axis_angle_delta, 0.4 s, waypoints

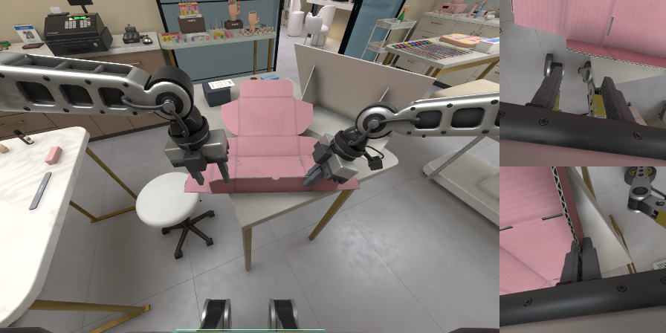R 400 -158 56, 0 40 -92, -100 -2 0, 3. L 369 88 107, 0 -14 -99, 2 -99 14, 53. Base. Head 0 49. Camera 118 0 435, 66 0 -75, 0 -100 0

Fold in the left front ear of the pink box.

right position: -0.1 0.0 -0.1; rotation: 0.80 0.27 -0.54 0.5; gripper: 0.0
left position: 0.8 -0.1 -4.4; rotation: 0.04 -0.06 1.00 0.5; gripper: 0.0
base: 0.0 0.0 0.0
